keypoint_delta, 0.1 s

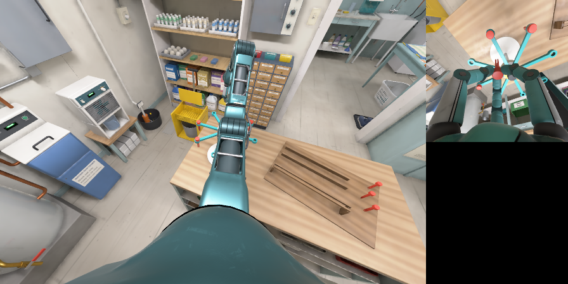R 89 417 586, 0 100 -1, 14 -1 -99, 14, tips 0 -15 151, 15 9 152, -13 7 152. Base. Head 3 52. Camera 1561, 0 79 62, 100 0 0

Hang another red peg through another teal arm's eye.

R448503531494500506501501498t500524485i468481475m531482475 B500500500 E500500
